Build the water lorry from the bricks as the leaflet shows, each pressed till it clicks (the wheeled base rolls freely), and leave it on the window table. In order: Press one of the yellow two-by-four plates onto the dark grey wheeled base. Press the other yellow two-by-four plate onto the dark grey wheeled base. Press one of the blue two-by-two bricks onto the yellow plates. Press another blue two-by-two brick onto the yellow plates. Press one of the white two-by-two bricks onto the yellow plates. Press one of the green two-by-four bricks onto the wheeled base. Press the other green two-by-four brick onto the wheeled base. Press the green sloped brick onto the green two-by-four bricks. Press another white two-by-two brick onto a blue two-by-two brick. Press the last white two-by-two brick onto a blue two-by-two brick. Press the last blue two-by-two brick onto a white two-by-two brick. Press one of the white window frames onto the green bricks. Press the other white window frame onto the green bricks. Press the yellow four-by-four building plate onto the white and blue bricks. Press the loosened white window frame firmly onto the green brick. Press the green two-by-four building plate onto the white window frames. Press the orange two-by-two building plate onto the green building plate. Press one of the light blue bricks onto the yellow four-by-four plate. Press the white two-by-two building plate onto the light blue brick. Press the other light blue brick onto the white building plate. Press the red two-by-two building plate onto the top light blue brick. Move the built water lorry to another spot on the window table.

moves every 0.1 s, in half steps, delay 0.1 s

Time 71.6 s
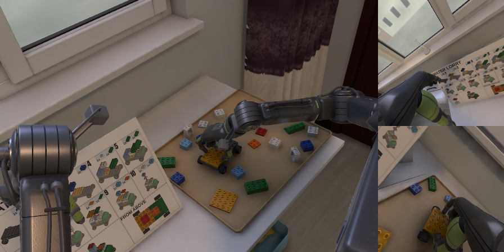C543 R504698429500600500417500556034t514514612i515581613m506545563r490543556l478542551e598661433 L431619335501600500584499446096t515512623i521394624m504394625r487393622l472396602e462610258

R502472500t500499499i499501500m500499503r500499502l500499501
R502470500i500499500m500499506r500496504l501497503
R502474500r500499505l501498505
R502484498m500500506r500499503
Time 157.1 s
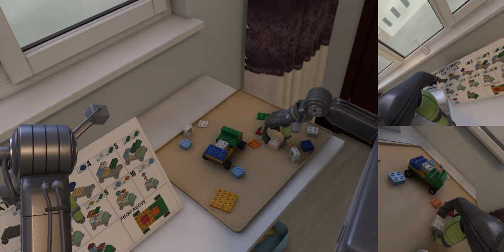C543 R554704445500600500419500559037t515520625i523572626m506573626r490540566l479539560e639677400 L431619335501600500584499446096t515512623i521394624m504394625r487393622l472396602e462610258

Rt500505500i500493500m500494500
Rt500506499i500492499m500494499
Rt500503500i500496499m500499500
Rt502517496i499490497m500494498r500500499l500500499
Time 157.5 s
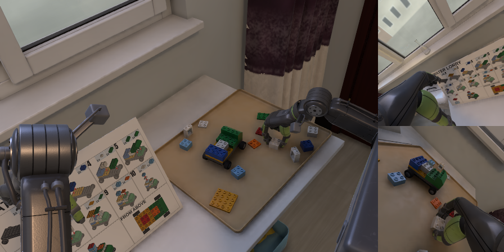C543 R554704445500600500419500559029t515523625i524566627m506568626r490540566l479539560e639677400 L431619335501600500584499446096t515512623i521394624m504394625r487393622l472396602e462610258

Rt503530490i498485495m500488495r500500497l501500497
Rt505540483i497480492m499483492
Rt505538484i497479492r500500497
Rt505538484i496478492m499482492r500500497l501500498
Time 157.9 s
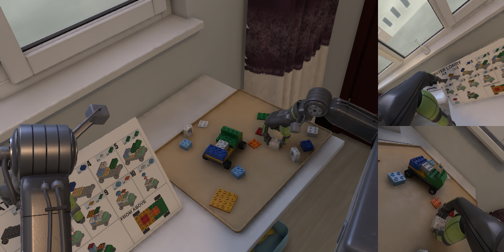C543 R554704445500600500419500559026t514526625i524565626m506567625r490540564l479539557e639677400 L431619335501600500584499446096t515512623i521394624m504394625r487393622l472396602e462610258

Rl501500498
R500492500r500500497l500500498
R500484500r500500497l500500498
R502472500
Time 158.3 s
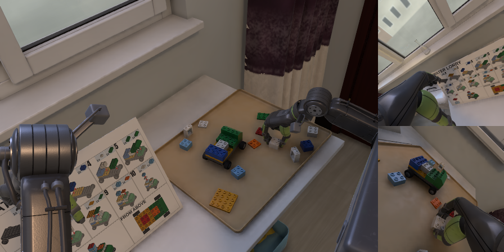C543 R554703445500600500419500559025t514526625i523566626m506567625r490540561l479539555e639677400 L431619335501600500584499446096t515512623i521394624m504394625r487393622l472396602e462610258

R500462498r500501497l500501498
R485442496
R469428491
R444434486r500501499l500501499
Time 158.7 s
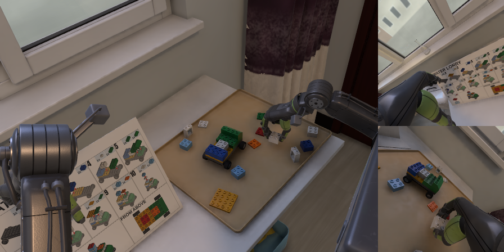C543 R552695445500600500419500559025t514526625i523566626m506567625r490540558l479540553e638675405 L431618335501600500584499446096t515512623i521394624m504394625r487393622l472396602e462610258

R421450481
R409466478
R405476476500498500500r499501499l500501499e396506538
R403482475500498500500e392510522
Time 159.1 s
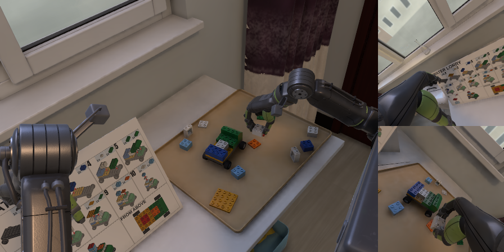C543 R537684441500600500419500559025t514526625i523566626m506567625r490541557l478541552e622673418 L431619335501600500584499446096t515512623i521394624m504394625r487393622l472396602e462610258

R403486475e393508512
R403492475
R407500476
R423514480
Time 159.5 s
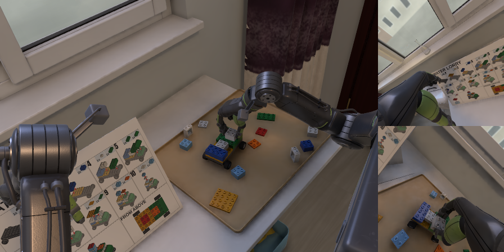C543 R515681436501600500419501558025t514526625i523566626m506567625r490542556l478542551e598675421 L431619335501600500584499446096t515512623i521394624m504394625r487393622l472396602e462610257

R444524486
R471524491
R494518497
R504510500
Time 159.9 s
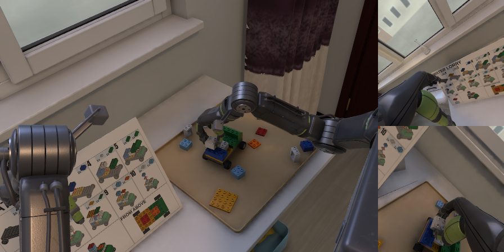C543 R501686433501600500419501558025t514526625i523566626m506567625r490542556l478542551e587676419 L431619335501600500584499446096t515512623i521394624m504394625r487393622l472396602e462610257

hold
hold
hold
R502500500498504502500
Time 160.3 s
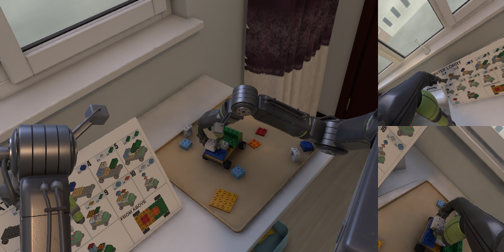C543 R502687433500600500419500558025t514526625i523566626m506567625r490542556l478542551e588677418 L431619335501600500584499446096t515512623i521394624m504394625r487393622l472396602e462610257

R502500498498510504500
R502502500498508502500
R502504502
R502504502
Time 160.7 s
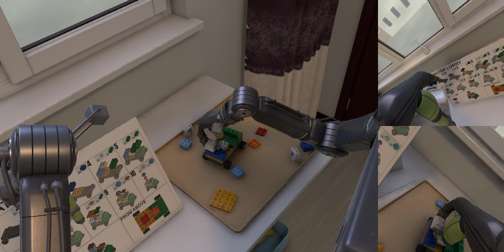C543 R502688433499600499422500562025t514526625i523566626m506567625r490542556l478542551e588678417 L431619335501600500584499446096t515512623i521394624m504394625r487393622l472396602e462610257

R502504500500498500500
R502502500500492500500
R504500498500490500500
R502502500500506500500
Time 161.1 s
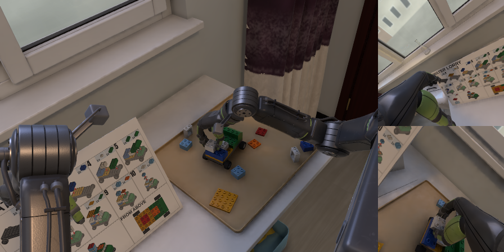C543 R502689433499600499419500559025t515526625i523566626m506567625r490542556l478542551e589678417 L431619335501600500584499446096t515512623i521394624m504394625r487393622l472396602e462610257

R500502500500520500500
R500510500498510498500
R500520500498494496500
R502526502497492494500
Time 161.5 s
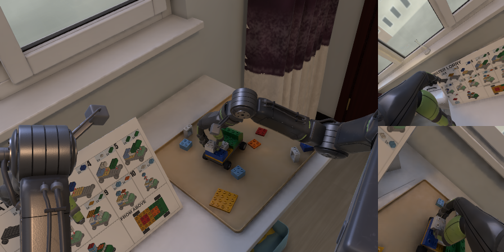C543 R501689433499600498423501564025t514526624i523565626m506566625r490542556l478542551e587678416 L431619334501600500584500446096t515512623i521394624m504394625r487393622l472396602e462610257

R502530502495496494500m500484493r500501499
R504532502496500500500
R506530499499500506500
R504530500504500500500
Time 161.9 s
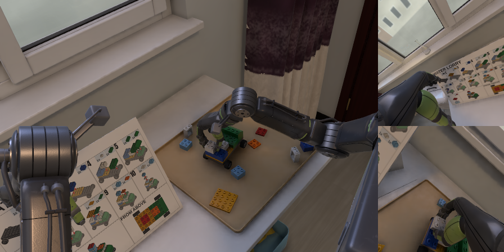C543 R501690433498600496421501562025t515525624i523565626m506566624r490543556l478542551e588678417 L431618334501600501584500446096t515512623i521394624m504394625r487393622l472396602e462610258

R502528498507500493500
R502516498504500496500
R504500502498500502500
R504496502
